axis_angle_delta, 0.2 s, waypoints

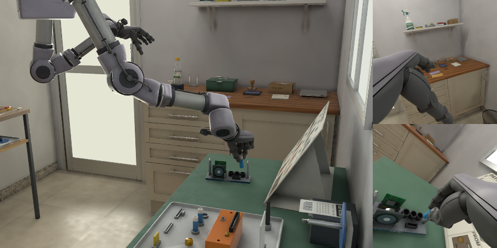R 571 -266 94, 26 12 -96, 81 52 28, 5, tips 15 36 124, 21 55 125, 5 58 125, -12 42 56, -28 39 51. L 438 333 452, 62 -12 -77, -63 -66 -41, 96, tips 15 13 123, 26 -106 124, 5 -107 125, -16 -106 122, -40 -102 103. Base. Camera -118 -1329 550, 40 88 -26, 91 -41 -1

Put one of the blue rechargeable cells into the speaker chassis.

right position: 1.4 1.1 -1.8; rotation: 0.27 0.96 0.00 3.2; gripper: 0.0; thumb: 0.2 1.4 -0.5; index: -0.1 -0.7 -0.3; middle: 0.0 -0.8 -0.4; ring: 0.0 -0.1 0.1; little: 0.0 0.0 0.0
left position: 0.0 0.0 -0.1; rotation: 0.70 0.40 -0.59 0.6; thumb: -0.1 0.0 0.0; index: 0.0 0.1 0.0
base: 0.0 0.0 0.0
